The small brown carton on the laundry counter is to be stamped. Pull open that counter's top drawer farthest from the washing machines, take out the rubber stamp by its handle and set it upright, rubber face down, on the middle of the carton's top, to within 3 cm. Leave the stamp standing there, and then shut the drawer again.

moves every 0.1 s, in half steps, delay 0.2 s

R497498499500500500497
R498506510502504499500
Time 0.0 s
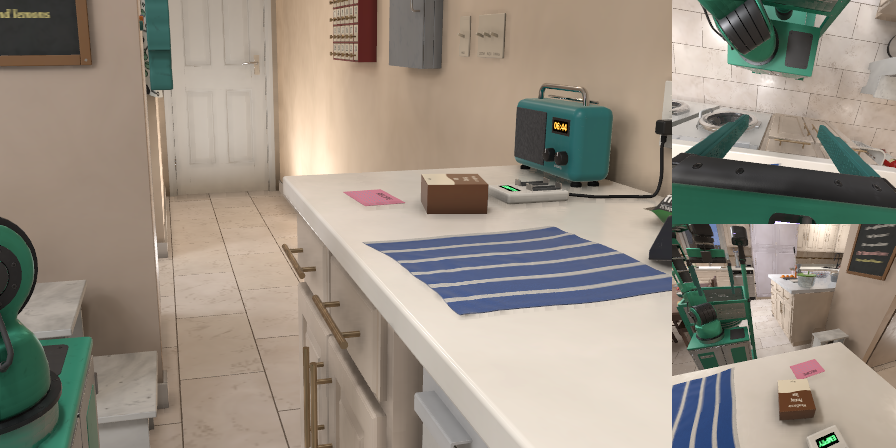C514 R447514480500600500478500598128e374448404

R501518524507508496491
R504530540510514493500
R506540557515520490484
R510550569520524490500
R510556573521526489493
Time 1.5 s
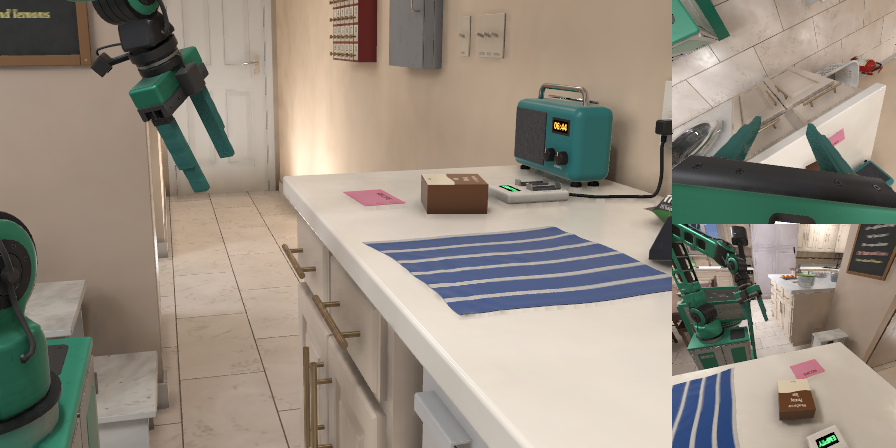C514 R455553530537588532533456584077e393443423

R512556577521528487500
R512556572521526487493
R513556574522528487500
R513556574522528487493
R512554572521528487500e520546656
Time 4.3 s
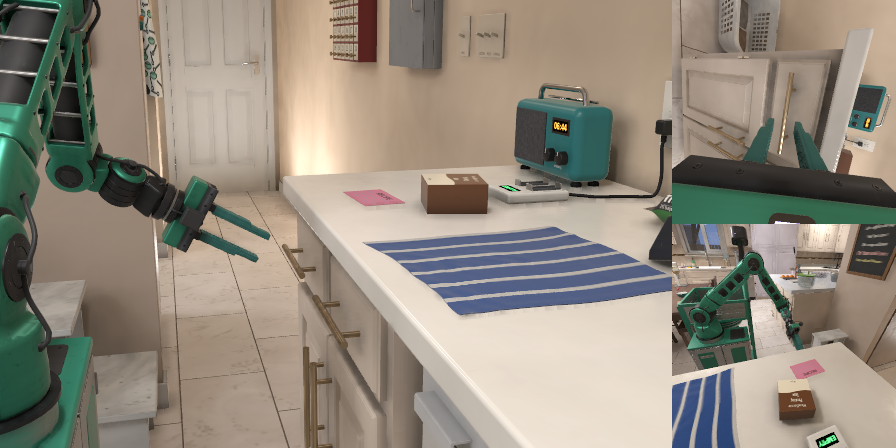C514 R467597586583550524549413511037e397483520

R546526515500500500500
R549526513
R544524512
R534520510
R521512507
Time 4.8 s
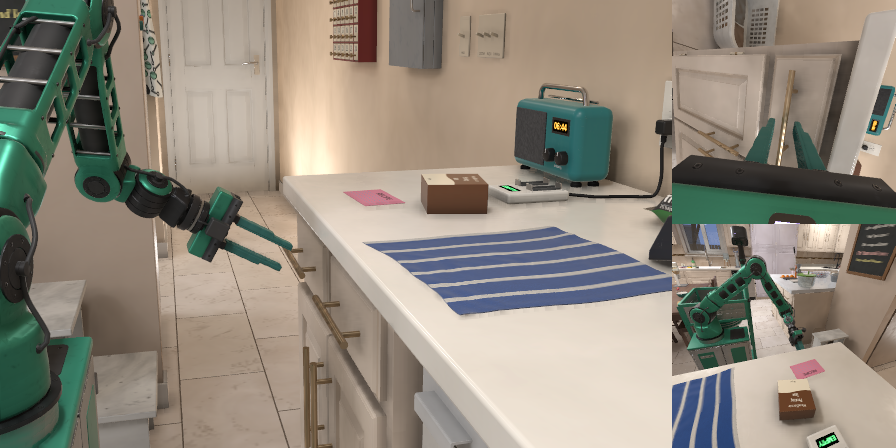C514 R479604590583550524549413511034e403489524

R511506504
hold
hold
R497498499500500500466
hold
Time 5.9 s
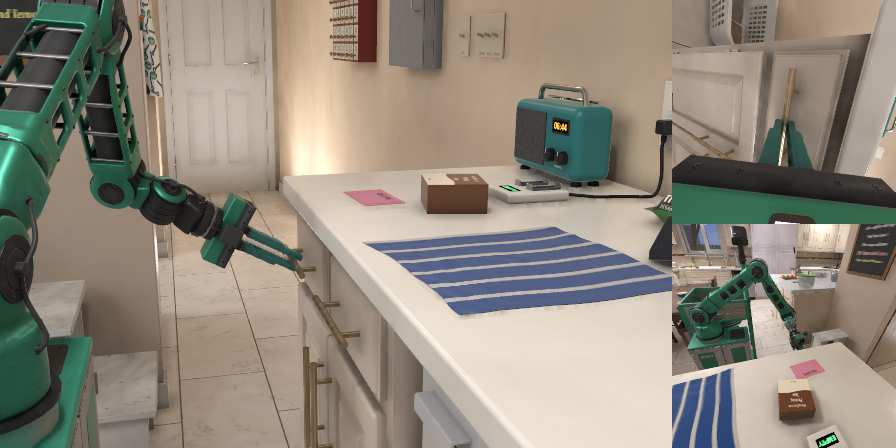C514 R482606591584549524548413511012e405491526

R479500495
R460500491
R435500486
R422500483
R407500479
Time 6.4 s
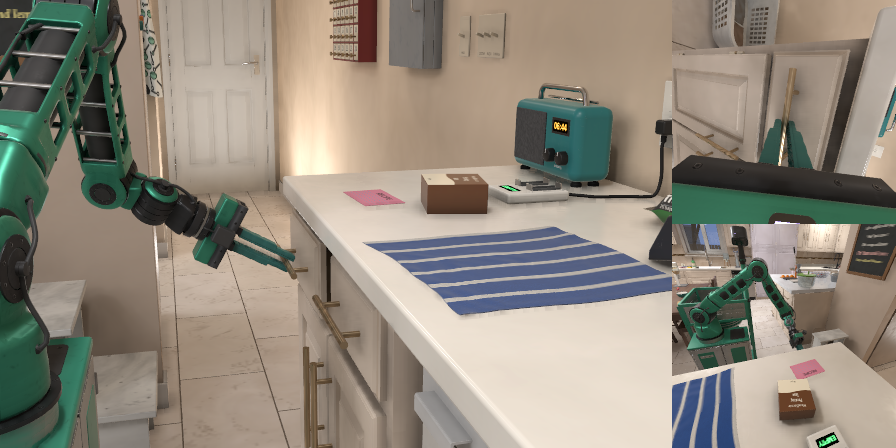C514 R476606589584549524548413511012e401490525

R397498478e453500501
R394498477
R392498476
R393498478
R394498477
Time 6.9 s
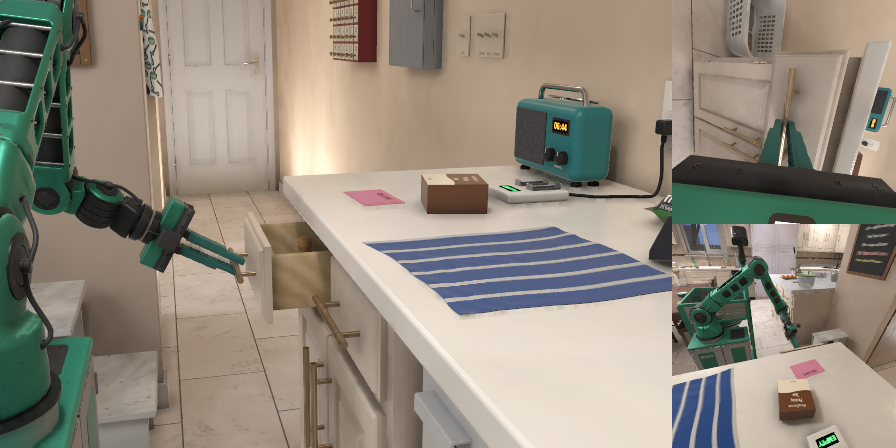C514 R450606584584550524549413510012e386489524

R394498477
R395498479e433502487
R397498478e430502481
R400498479e445504485
R415498482e449502483
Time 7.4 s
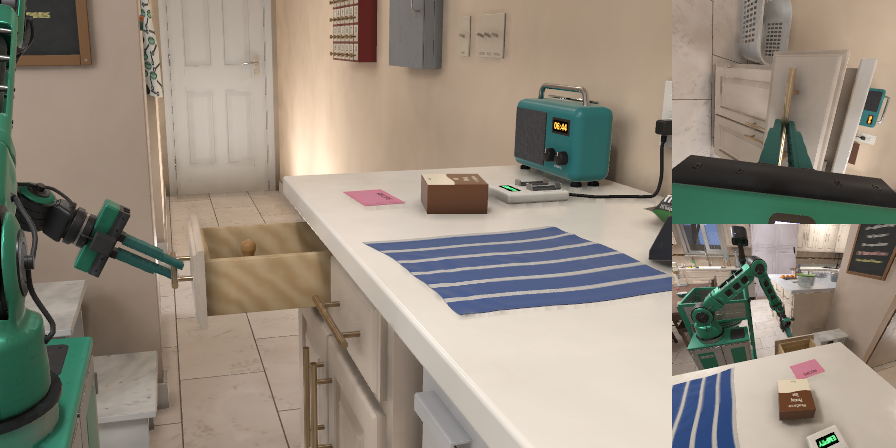C514 R422606577584550524549413511012e367490520

R428496485e453500481
R447496488
R462496492
R480496496
hold
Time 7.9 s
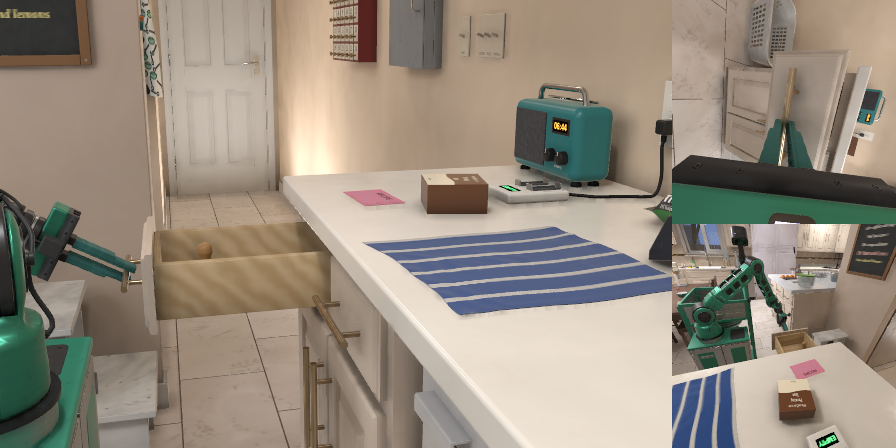C514 R405606574583550523549413511012e354491516

hold
R498496501502500499520
hold
hold
hold
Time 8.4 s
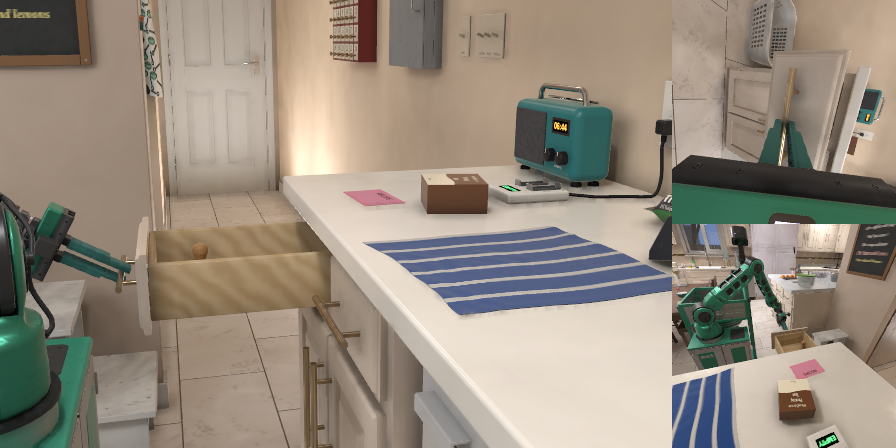C514 R404606573584550523549413511012e354492516

hold
hold
R496498500
R479490495499498503500e523488502
R462478490499498507500e532476497
R450460489501498515500e541452479
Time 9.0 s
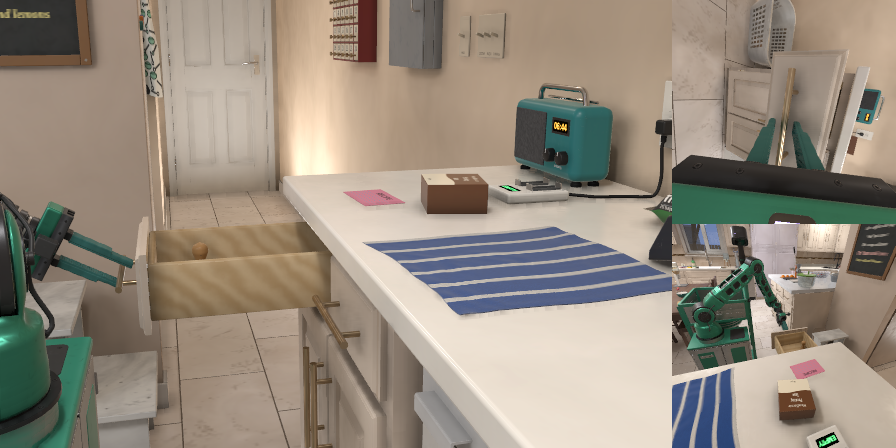C514 R403605573583550524549413510032e354491515

R449452492501498520500e546438466
R466464495500498513500e545456482
Re542490508
R498500501e540504522
R499490503501500506503e558490513
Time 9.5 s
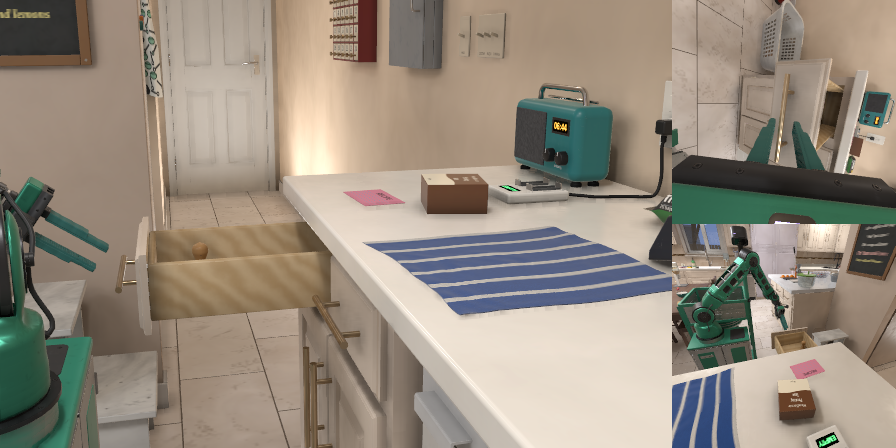C514 R393596571576559526558420511032e362481510

R504466507502498521500e601452487
R509444513501496533505e624418454
R508434516501494538500e620410427
R508436516502494539503
R519444520502494539500
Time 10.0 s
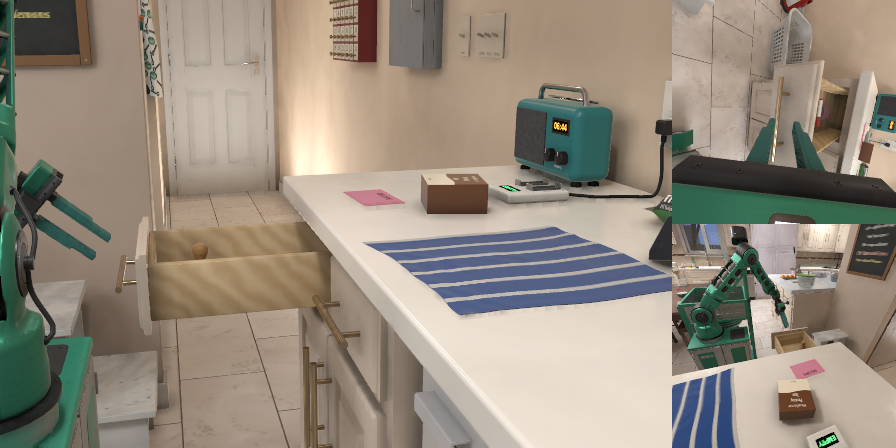C514 R394588573565571528571431512037e382468503

R530456525502494539503
R547470530502494539500
R563486536502494539500
R578502539502494539500
R587512544501494538505
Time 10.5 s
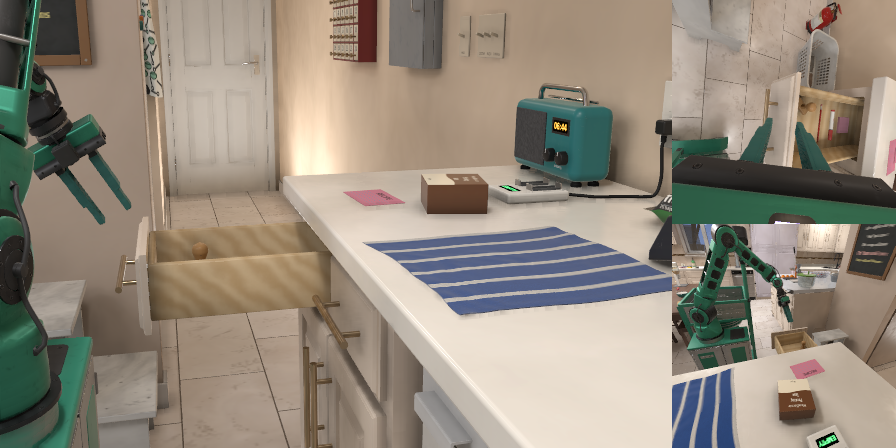C514 R403577580534588532590459516043e405455484

R590518547503494537500
R586518542504494534500
R576514536502494530500
R556512528500496522500
R541510520501498515500
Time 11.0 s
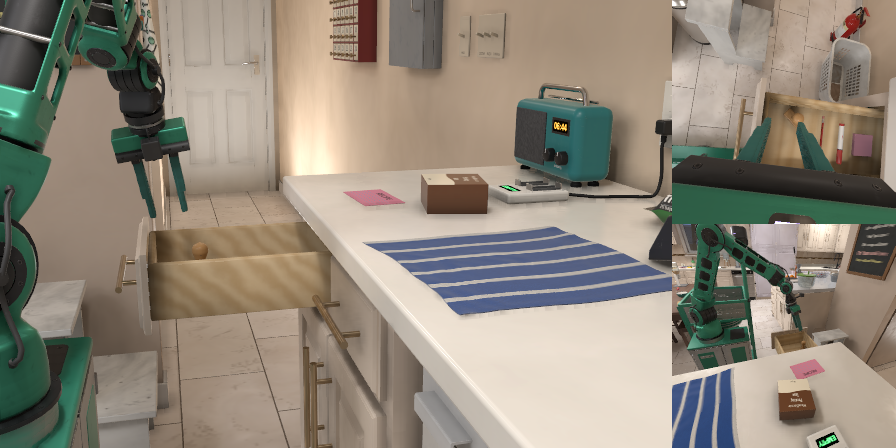C514 R426580591503594533597490520048e427458482

R521504512502498508503
R509502504502500504500
hold
hold
hold
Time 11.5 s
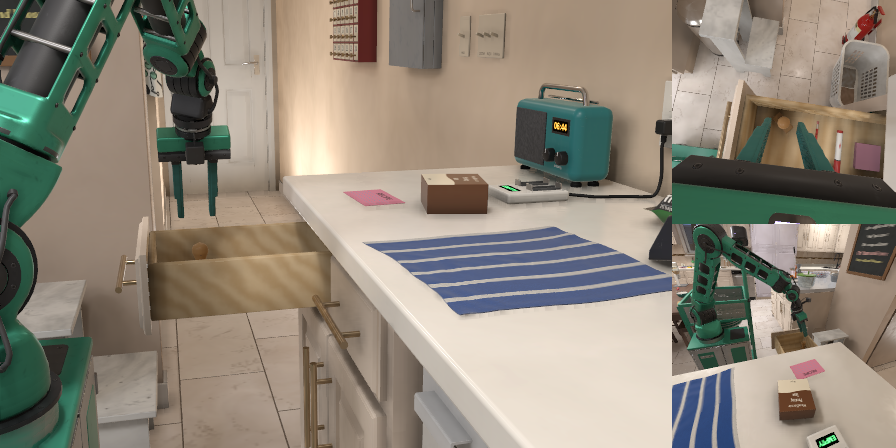C514 R434582595493594534598500522050e434461484

hold
hold
R497516504
R499536507498500501500
R498558510
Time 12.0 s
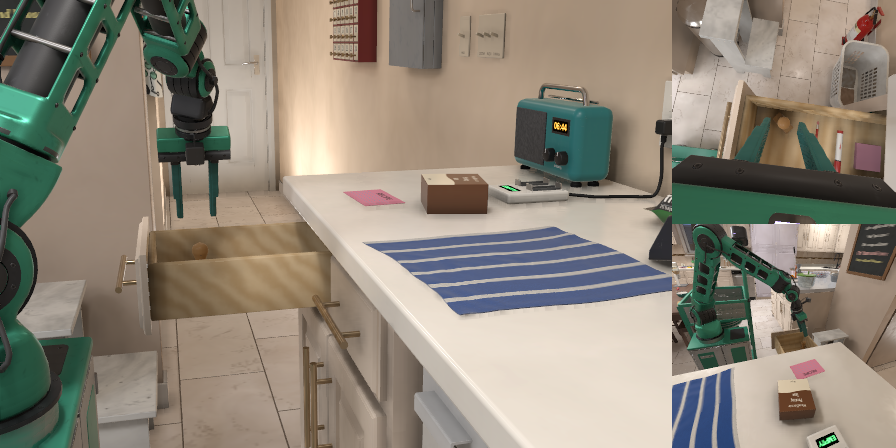C514 R434582595493594534598500522051e434461484

R497568513
R496570511
R497564508
R496552506
R496536504
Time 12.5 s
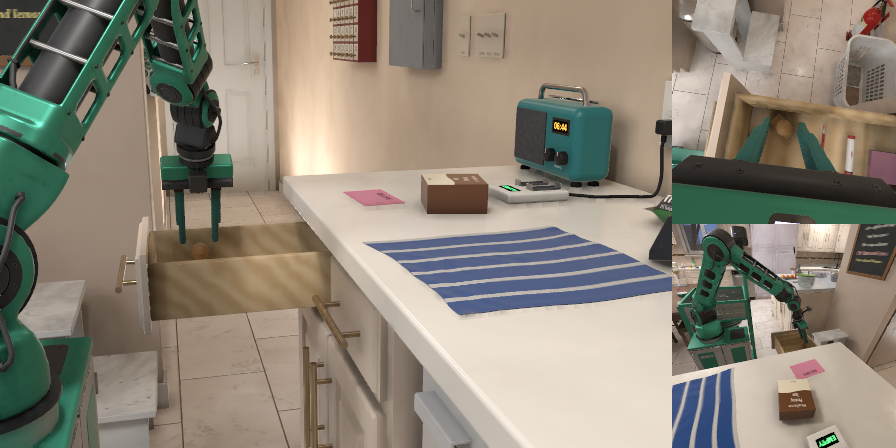C514 R434599598492594533598501522051e439470494

R496518502
hold
hold
R497500499500500500460
R497500499500500500460
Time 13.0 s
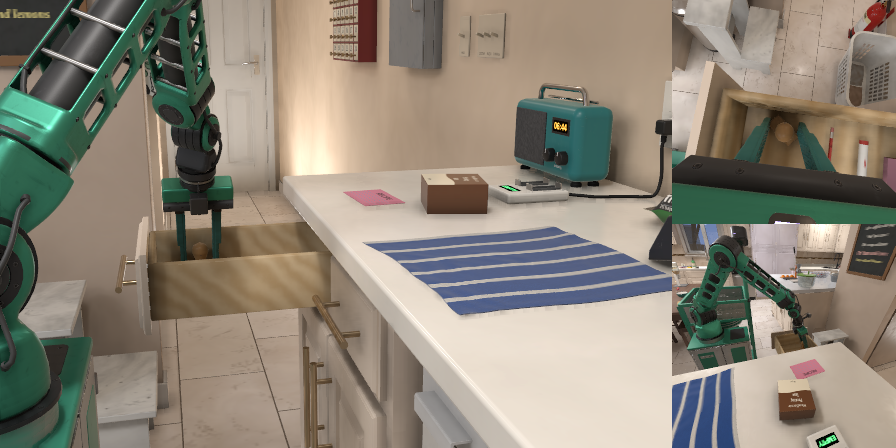C514 R433606599492594533598500522051e441472497

R498498501500500500460
hold
hold
R499500498500500500470
hold
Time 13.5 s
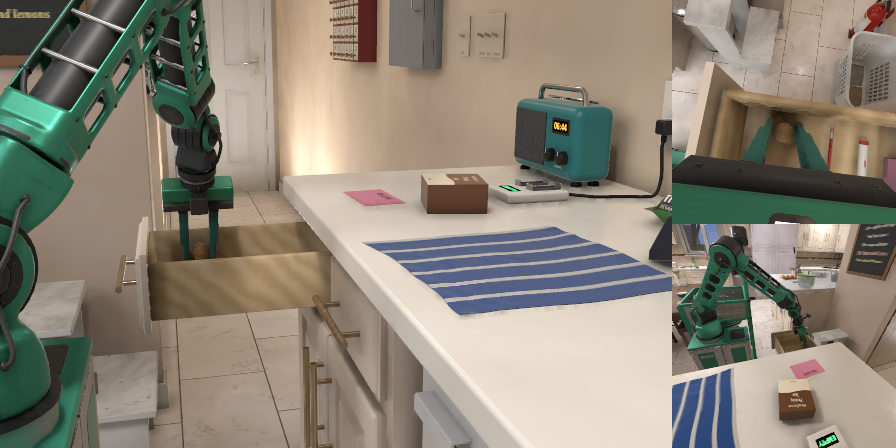C514 R433606599492594533598501522030e441473497

hold
hold
hold
hold
R497478499
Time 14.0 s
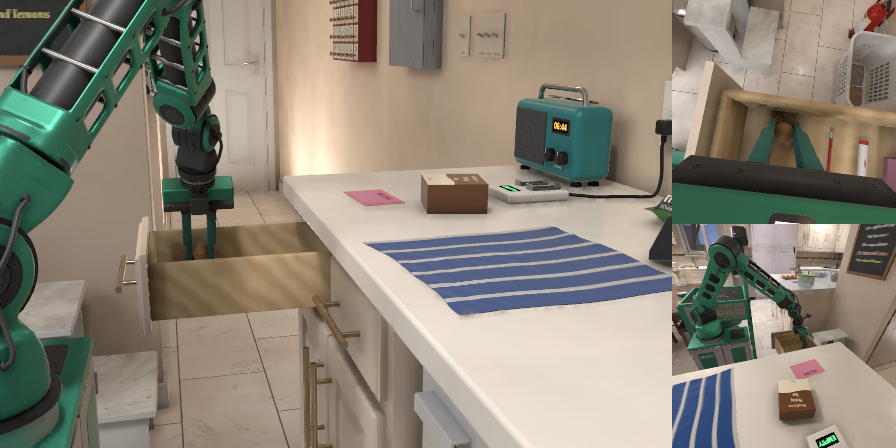C514 R433606599492594533598501522030e441473497

R497454499
R496426502
R498412501
R497398499
R499392498
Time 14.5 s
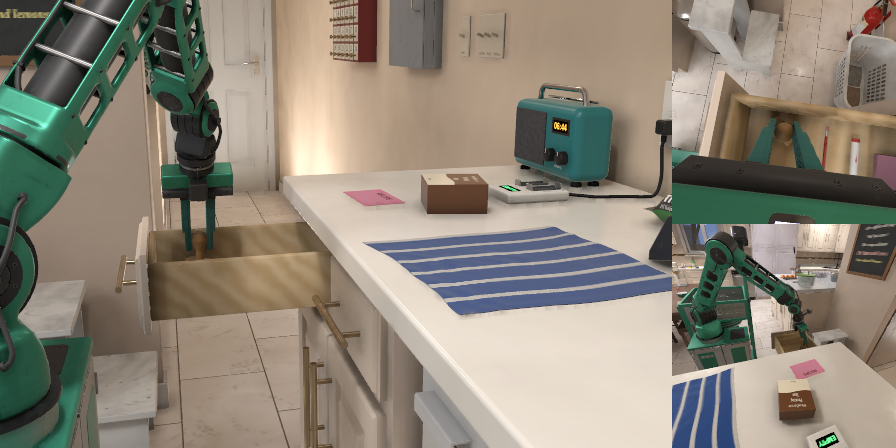C514 R433595599492594533598500522030e437466491

R507390496499502498500
R519398493
R536404487500502500500
R555410481500504500500
R571426476500506500500
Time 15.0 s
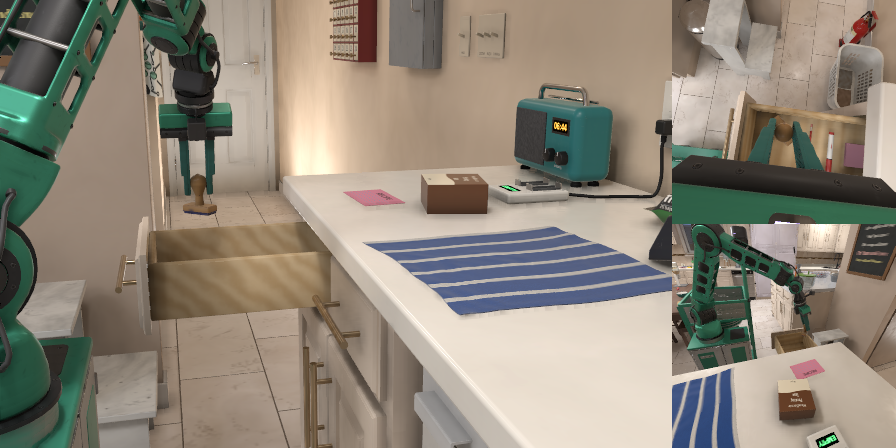C514 R437566598493594533598500521030e432458479

R583442470500506500500
R590460466500506500500
R595468466500508500500
R599472466500508500500
R597474465500508500500e538514496
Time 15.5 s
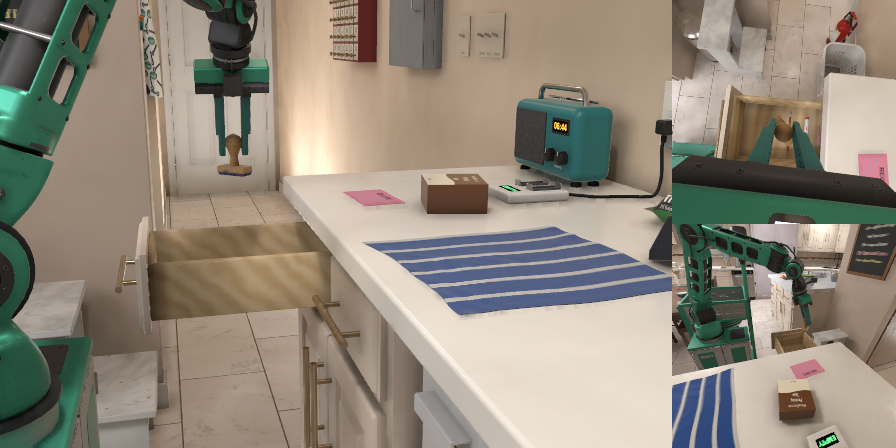C514 R459550590495594534599500515030e435455470

R598474464500508500500
R598474464499508498500
R598476464499508498500
R597474465500508500500
R602474462500508500500
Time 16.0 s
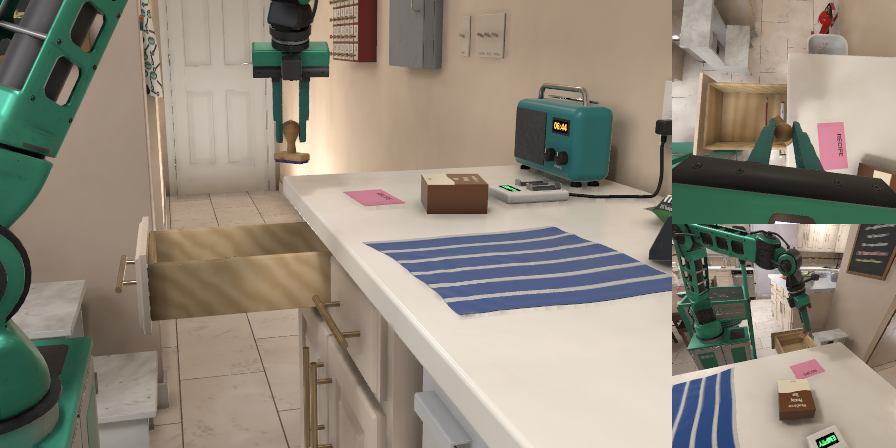C514 R486544581497594534600500508030e441456466

R597476465500506500500
R598476464501506497500
R598482464500508500500
R597488462500506500500
R598496464499506498500
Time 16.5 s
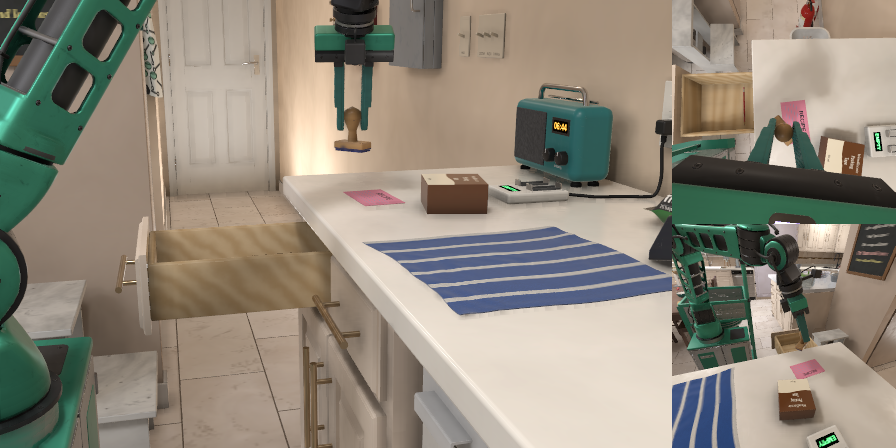C514 R514537571500594534600500501030e451460465

R598500464501506497500
R595506466
R582510468500504500500
R564510475
R543506483
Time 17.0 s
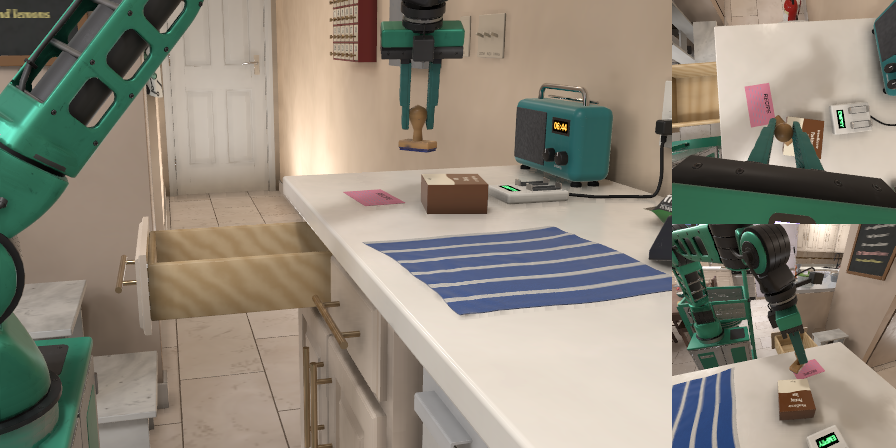C514 R541538562501594534600500497030e464470466

R528504488
R509500496
hold
hold
hold
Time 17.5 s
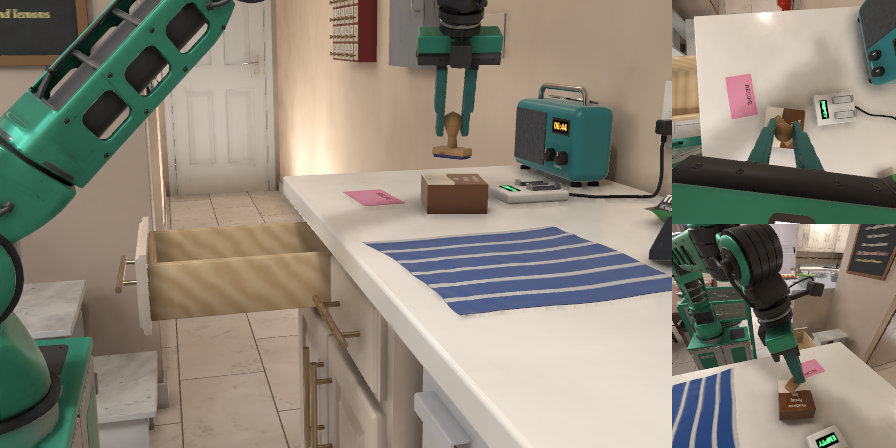C514 R550539559502594534600500496030e468473467

hold
hold
R496496497
hold
hold
